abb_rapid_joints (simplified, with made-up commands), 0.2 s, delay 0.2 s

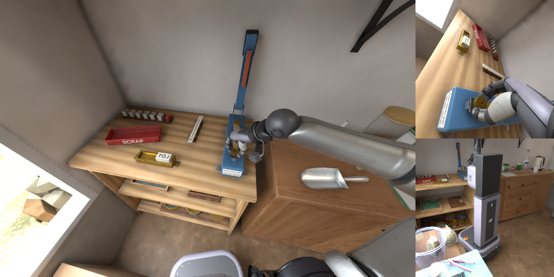R joints 150 70 45 127 -78 -54 17, 423 -144 898, -2 0 -100, 81 59 -2, 21, tips 13 23 104, 20 56 105, 5 56 105, -9 37 47. Torso joints 608. Base. Head -7 46. Camera 130 -12 1282, 69 -8 -72, -12 -99 0
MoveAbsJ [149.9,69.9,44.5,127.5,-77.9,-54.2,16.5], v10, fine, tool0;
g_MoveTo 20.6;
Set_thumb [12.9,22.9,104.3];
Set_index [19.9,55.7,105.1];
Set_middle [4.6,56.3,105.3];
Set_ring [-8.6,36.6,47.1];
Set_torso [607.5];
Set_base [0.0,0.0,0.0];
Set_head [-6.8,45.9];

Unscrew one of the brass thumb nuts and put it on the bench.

MoveAbsJ [139.3,67.6,51.3,114.5,-49.9,-59.5,-37.2], v300, fine, tool0;
g_MoveTo 24.0;
Set_thumb [12.9,20.3,104.5];
Set_index [19.8,58.1,105.2];
Set_middle [4.6,58.6,105.4];
Set_ring [-8.6,36.7,47.1];
Set_base [-0.2,0.0,0.0];
